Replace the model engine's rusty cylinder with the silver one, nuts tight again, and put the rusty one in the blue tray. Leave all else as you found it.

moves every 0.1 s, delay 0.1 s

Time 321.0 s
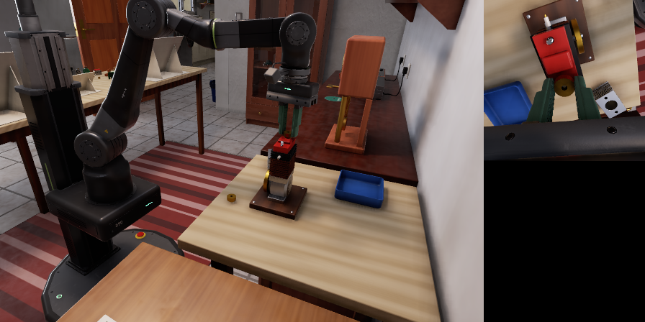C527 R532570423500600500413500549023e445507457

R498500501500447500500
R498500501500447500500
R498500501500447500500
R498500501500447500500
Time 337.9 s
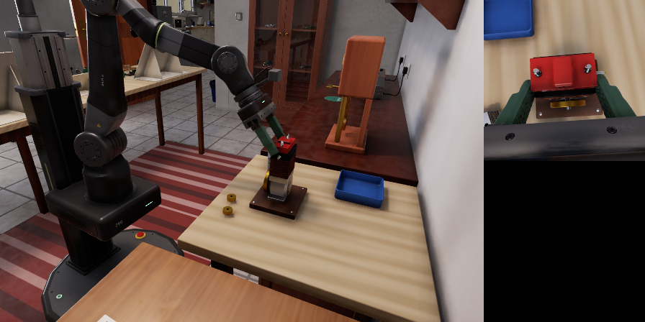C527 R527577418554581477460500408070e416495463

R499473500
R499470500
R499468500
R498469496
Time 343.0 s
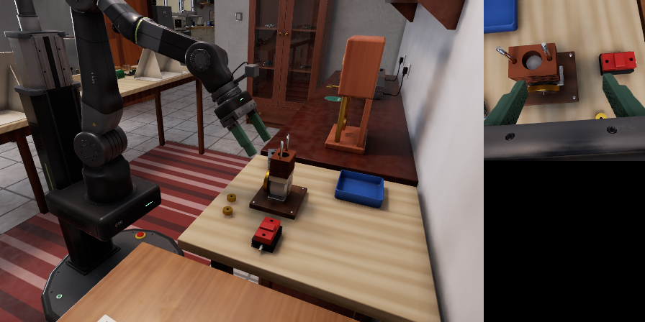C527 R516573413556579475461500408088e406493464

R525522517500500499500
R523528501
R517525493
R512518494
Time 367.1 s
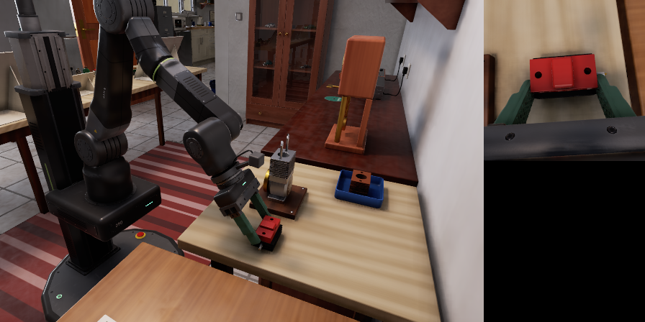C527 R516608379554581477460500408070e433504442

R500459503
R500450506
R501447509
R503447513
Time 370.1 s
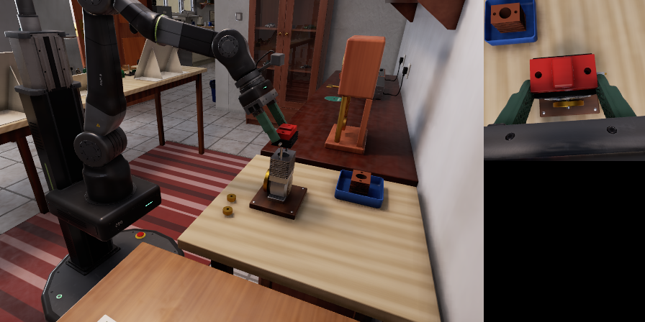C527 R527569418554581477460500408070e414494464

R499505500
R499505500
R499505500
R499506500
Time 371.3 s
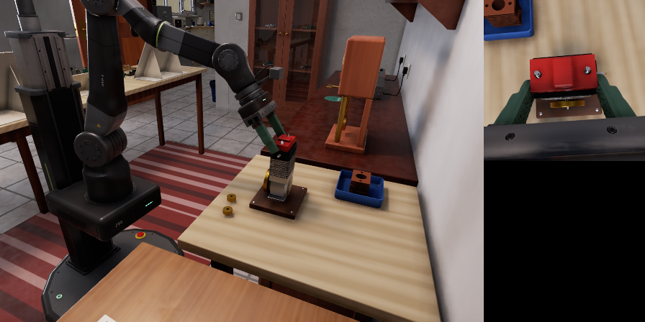C527 R527576418554581477460500408070e416495463

R499502500
hold
hold
hold
R499501500500500500515
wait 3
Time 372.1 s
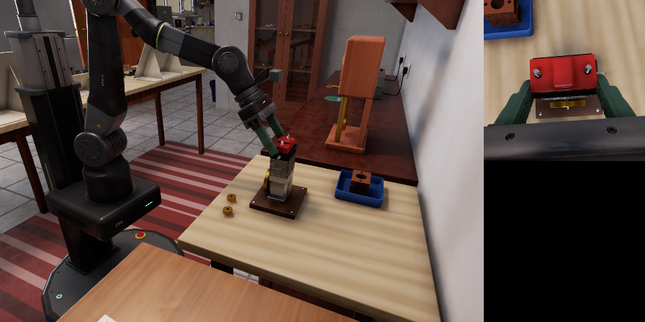C527 R527577418554581477460500408070e416495463

hold
hold
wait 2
R495495502
R491488504500500500497
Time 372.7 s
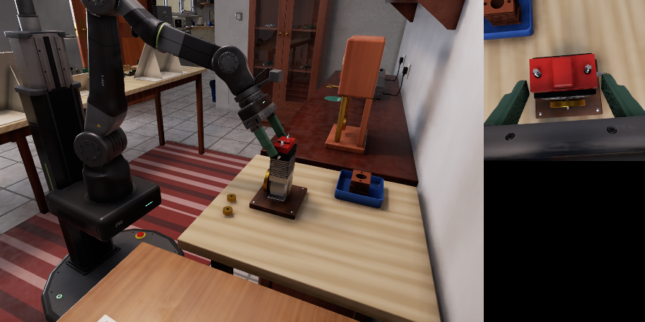C527 R527577418554581477460500408085e416495463

R486483505500499501500
R482484505501496503500
R476496501503489507500
R472511497504483512500
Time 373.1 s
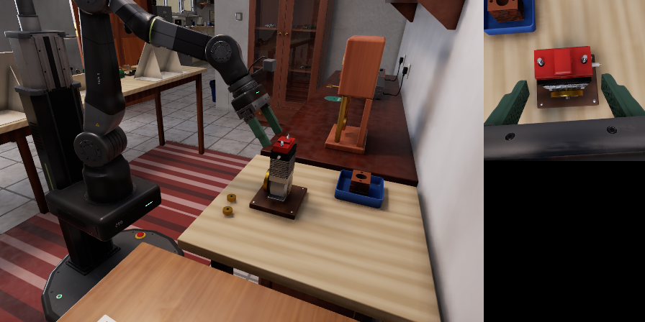C527 R522571420553582478463499407085e409493464

R472521495503479515478
R473526495502478516465
R474529494501477517500
R475531494500477517496
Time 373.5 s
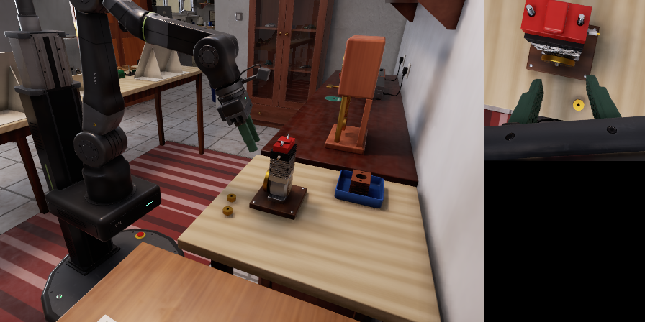C527 R510578419539592496490499400047e410494462

R477533494498477517500
R480534494496477517500
R485532495496479515500
R490527496496482512500
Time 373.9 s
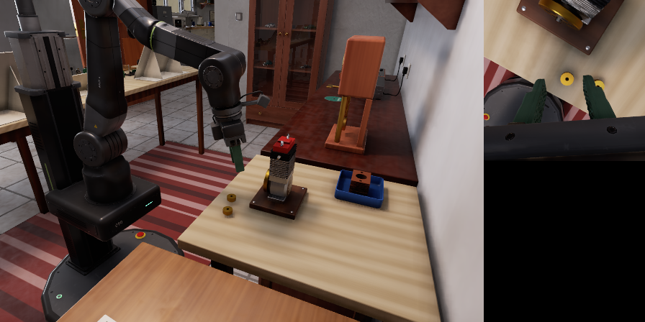C527 R500591416515599503525499403043e419496458

R494520498496487509500
R496514499497492506500
hold
hold
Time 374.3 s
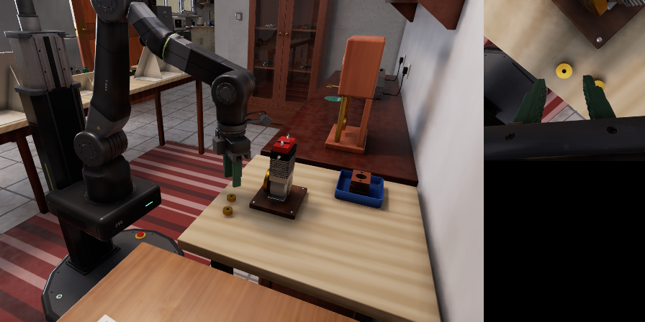C527 R497600415501600501544500410043e427498456

R499500500500500500500
hold
R499502500500500500497
R499507501
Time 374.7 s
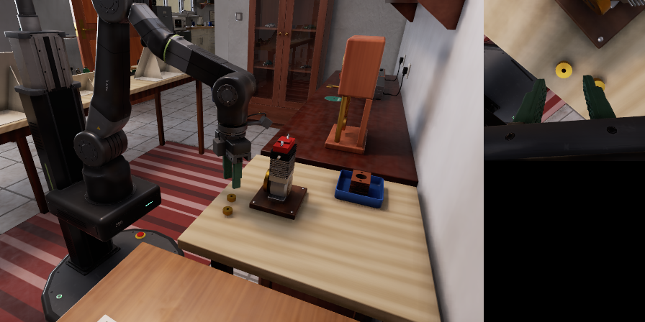C527 R497600415500600500545500411043e427499456

R499513501499500500494
R499519501
R499522501
R499520500
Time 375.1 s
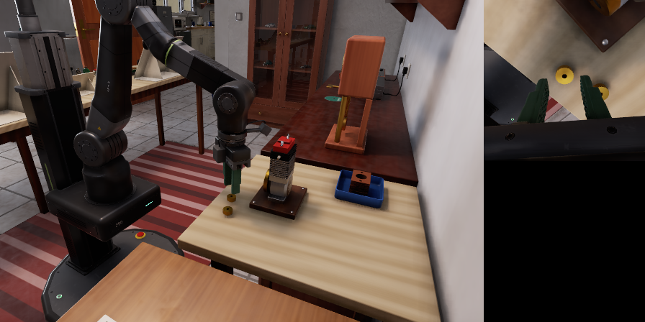C527 R497606416500600500545500411037e429499455

R499515500
R500511500
R499509500
R499505500
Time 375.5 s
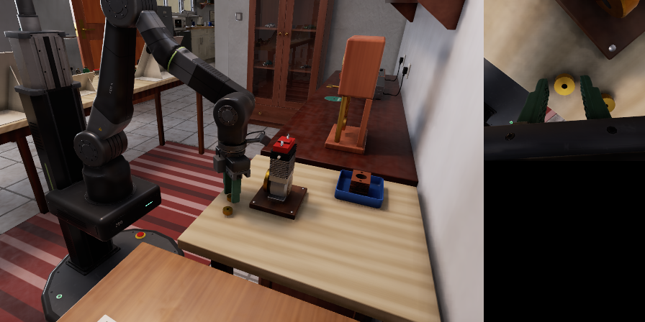C527 R497612415500600500545500411037e433501454

R499502500
hold
R499501500500499500493
hold
hold
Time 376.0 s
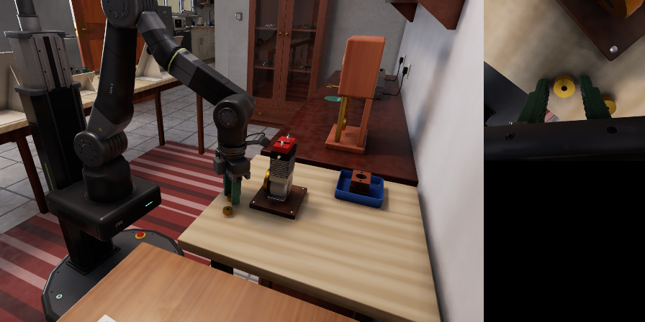C527 R497613415500600500545500411037e433501454

R499500501
R499500501500500499493
hold
R499500500500500500493
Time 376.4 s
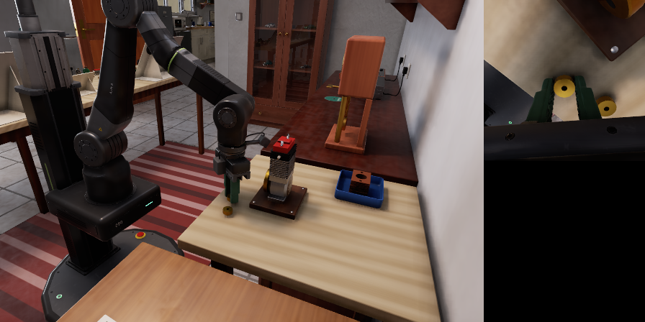C527 R497613416500600500546500411024e433501454

R500500500
R500501500500501500493
hold
R499501500500500500500
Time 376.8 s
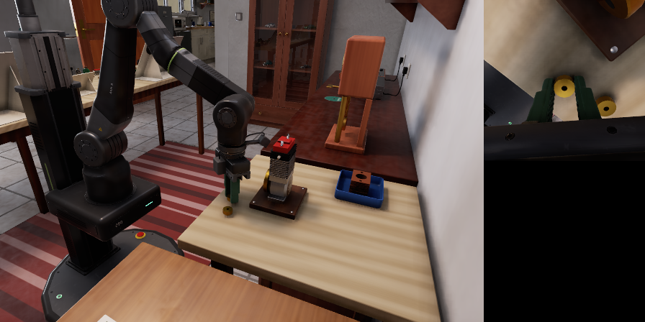C527 R497613415500600500545500411023e433501454

hold
hold
R499492500500498500500
R499482500500495500500
R500470500500485500500
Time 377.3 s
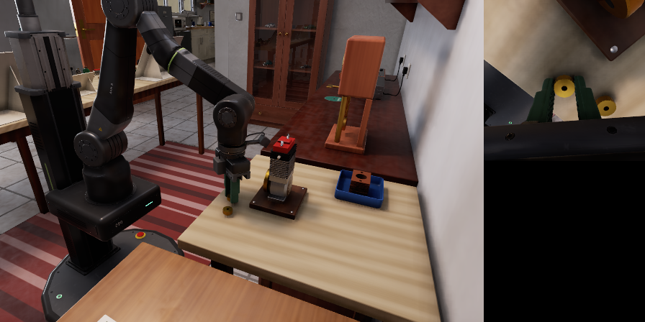C527 R497612415500600500546500411023e433501454

R502462500500475500500
R505454500500468500500
R508450500500464500500
R512448499500463500500
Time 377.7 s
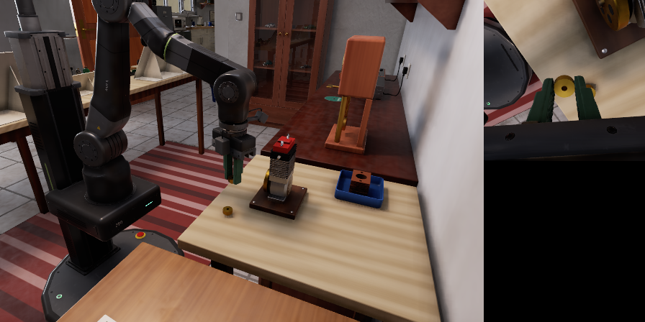C527 R498596415500600500572500431023e426498456

R516450498500463500500
R522454498500463500500
R529458497500462500500
R536465496500463500500
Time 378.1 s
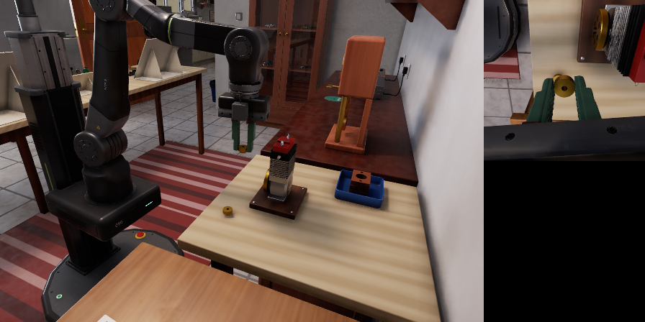C527 R505574414500600500598500479023e425498457

R541474496500464500500
R539489496500468500500
R533502497500475500500
R519510498500485500500
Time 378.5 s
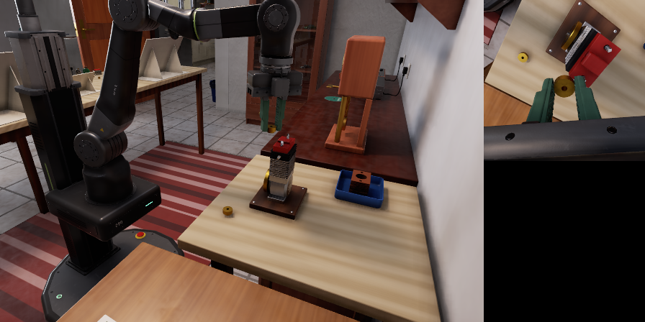C527 R522563412500600500595500531023e439504454

R506512500
R499509500
hold
hold
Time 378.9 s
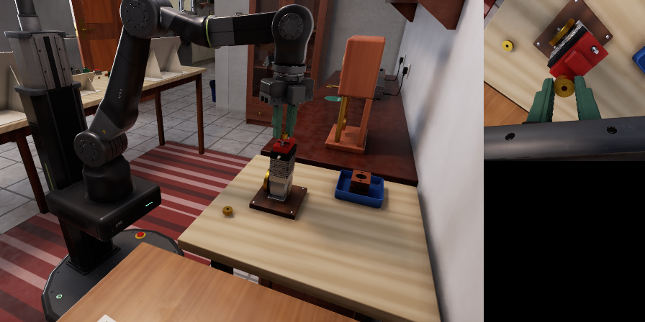C527 R527566412500600500590500544023e444506453

hold
hold
R499502500
R499503500
R499504500
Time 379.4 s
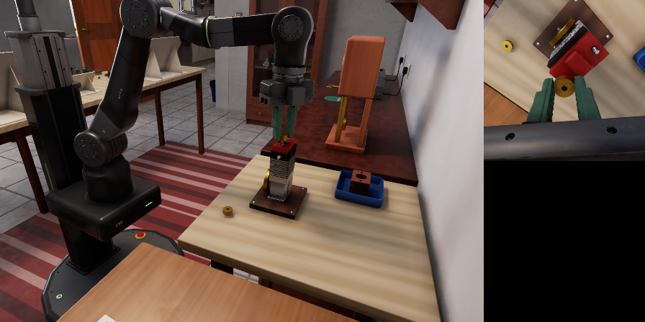C527 R527567412500600500590500543023e444507453

R499505500
R498505500
R498505500
R499504500
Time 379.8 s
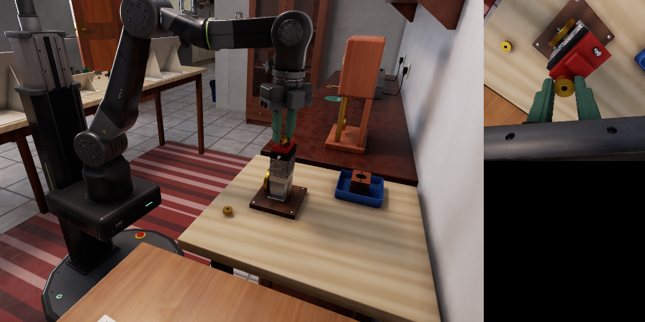C527 R527569411500600500590500543023e444507453

R499504500
hold
hold
R499502500500522500500
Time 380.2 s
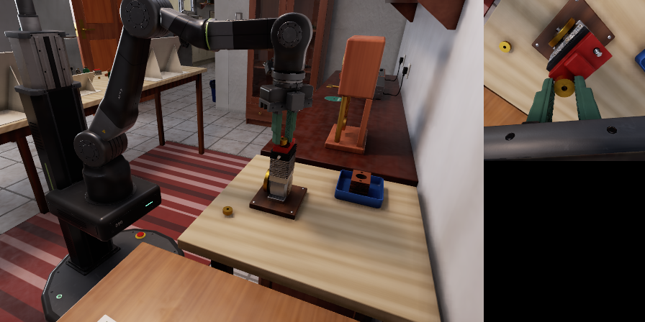C527 R527570411500600500590500543023e444507453

R499502500500545500500
R499502500500554500500
R499502500500554500500
R499502500500554500500
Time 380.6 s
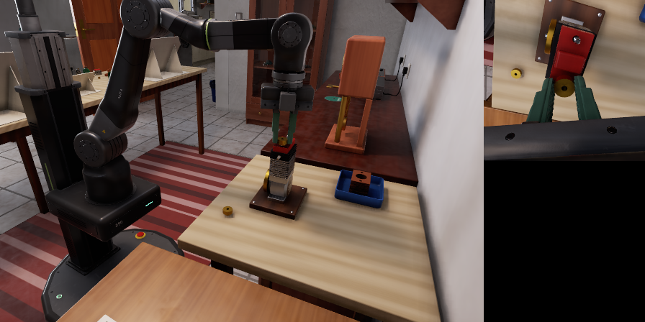C527 R527570411500600500599500484023e444507452

R499502500500555500500
R498502500500555500500
R498502500500555500500
R498502500500555500500
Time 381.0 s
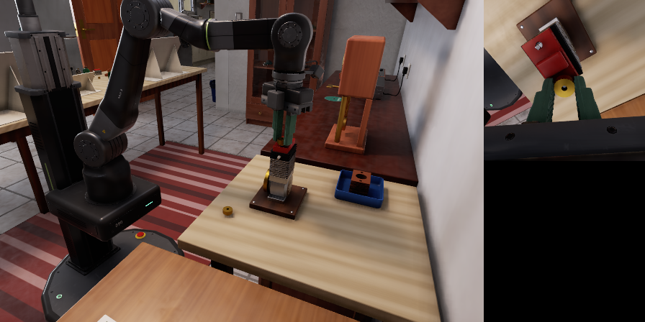C527 R527570411500600500557500418023e444507452

R498502500500555500500
R498502500500555500500
R498502500500555500500
R498502500500554500500
